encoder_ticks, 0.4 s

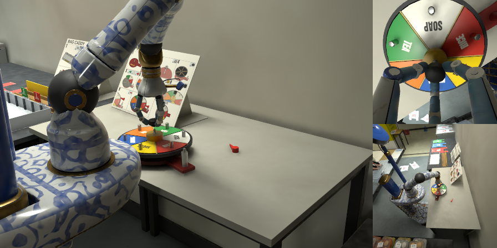R joints 29 44 64 119 -52 52 -130, 428 143 116, 0 0 -100, -96 -27 0, 29, tips 0 -22 146, 20 11 146, -20 11 146. Torso joints 577. Base. Camera -428 -812 576, 68 64 -35, 68 -73 -2
2376,2545,2775,3403,1457,2640,566,29,0,-22,146,20,11,146,-20,11,146,577,0,0,2048

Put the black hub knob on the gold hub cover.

2365,2555,2757,3407,1440,2626,578,14,0,-9,141,4,2,138,-4,2,138,577,0,0,2048
